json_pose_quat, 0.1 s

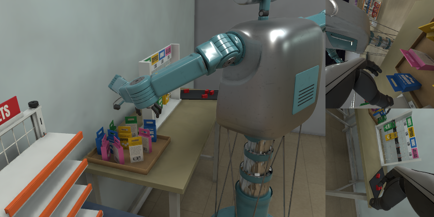R 358 -438 152, 44 -28 -85, 59 80 4, 24, tips 15 20 124, 15 74 126, 6 43 74. L 412 303 154, 33 -39 -86, 76 65 0, 72, tips 15 -3 124, 24 -90 125, 6 -90 125. Base. Camera -557 990 703, 71 -57 -40, -64 -77 -4
{"right": {"position": [0.358, -0.438, 0.152], "rotation": [0.262, 0.306, 0.913, -0.068], "gripper": 0.024, "thumb": [0.015, 0.020, 0.124], "index": [0.015, 0.074, 0.126], "middle": [0.006, 0.043, 0.074]}, "left": {"position": [0.412, 0.303, 0.154], "rotation": [0.236, 0.402, 0.878, -0.111], "gripper": 0.072, "thumb": [0.015, -0.003, 0.124], "index": [0.024, -0.090, 0.125], "middle": [0.006, -0.090, 0.125]}, "base": [0.000, 0.000, 0.000]}

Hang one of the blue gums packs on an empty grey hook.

{"right": {"thumb": [0.016, 0.019, 0.124]}, "left": {"position": [0.412, 0.302, 0.149], "rotation": [0.237, 0.400, 0.879, -0.108], "thumb": [0.015, -0.004, 0.124], "index": [0.024, -0.089, 0.125], "middle": [0.006, -0.089, 0.125]}}
